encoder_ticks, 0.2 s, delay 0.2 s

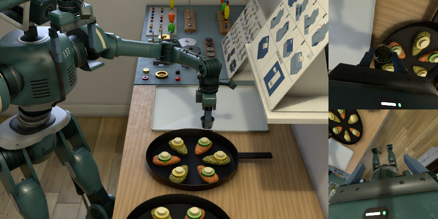R joints 159 15 -117 76 -27 105 -126, 346 -67 475, 0 0 -100, 0 -100 0, 110. L joints 64 57 -53 89 75 -103 65, 491 372 93, 0 0 -100, 63 -77 0, 51. Torso joints 392. Base. Camera 1304 -783 1014, -56 63 -53, 75 66 -1
3852,2215,720,2912,1744,3246,610,110,2771,2700,1440,3062,2905,875,2786,51,392,0,0,2048

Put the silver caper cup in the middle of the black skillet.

3852,2216,720,2914,1744,3245,610,110,2814,2557,1396,3035,2873,858,2893,49,392,0,0,2048
